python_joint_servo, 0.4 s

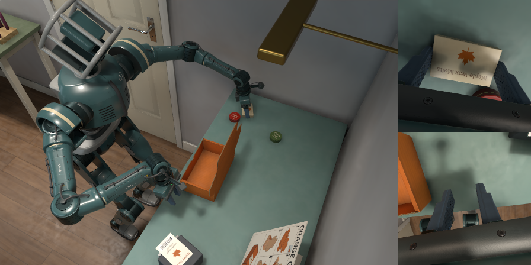R joints 84 47 -86 109 76 -84 58, 480 -179 933, 22 3 -98, 8 -100 -1, 32. L joints 46 60 -50 79 63 -77 38, 515 466 816, 18 9 -98, 42 -91 0, 85. Torso joints 376. Base. Camera 867 -659 2061, -31 55 -78, 89 46 -3
right.servo_j([1.474, 0.816, -1.500, 1.901, 1.327, -1.462, 1.015])
right.gripper.move(0.032)
left.servo_j([0.805, 1.047, -0.866, 1.371, 1.093, -1.351, 0.658])
left.gripper.move(0.085)
torso.move(0.376)
base.move(0.000, 0.000, 0.000)

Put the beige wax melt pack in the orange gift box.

right.servo_j([1.473, 0.818, -1.499, 1.903, 1.327, -1.461, 1.015])
left.servo_j([0.834, 1.066, -0.850, 1.405, 1.107, -1.404, 0.663])
left.gripper.move(0.082)
